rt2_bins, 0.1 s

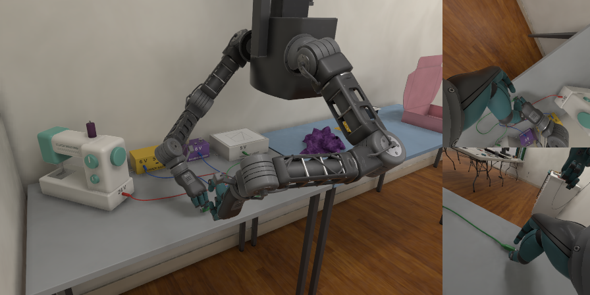R 380 146 833, -26 -6 -96, -24 97 0, 10, tips 15 29 124, 15 65 126, 7 43 74, -10 40 66. L 422 339 995, 17 -97 -19, -5 -20 98, 15, tips 17 -26 106, 17 -68 108, 6 -43 74, -10 -41 66. Base. Camera 659 990 1443, -35 -85 -40, -93 38 1

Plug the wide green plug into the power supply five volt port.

0 128 128 124 128 128 128 227 128 128 128 128 128 128 128 128 128 128 128 128 128 128 128 128 128 128 215 128 128 128 128 128 128 128 128 128 128 128 128 128 128 128
